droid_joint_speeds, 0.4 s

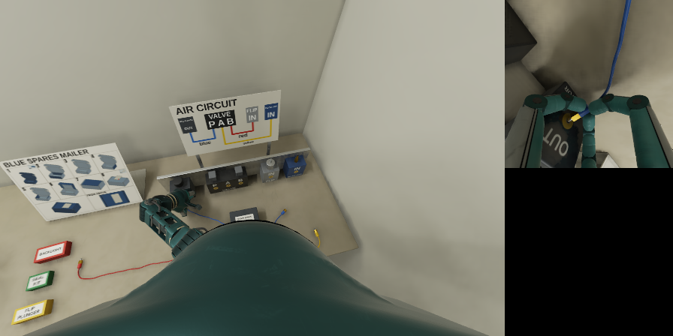R joints -54 26 49 -52 -79 -60, 444 308 826, 29 6 -95, -65 74 -15, 8, tips 0 -14 136, 8 5 132, -12 7 136. Torso joints 792. Base. Camera 98 0 1672, 53 0 -85, -1 -100 0

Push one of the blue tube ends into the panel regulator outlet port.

[-0.07, -0.13, 0.19, -0.19, -0.01, 0.17, 1.00, 0.000, 0.002, -0.001, -0.003, -0.003, 0.001, 0.001, -0.003, 0.003, 0.000, 0.000, 0.000, 0.000]
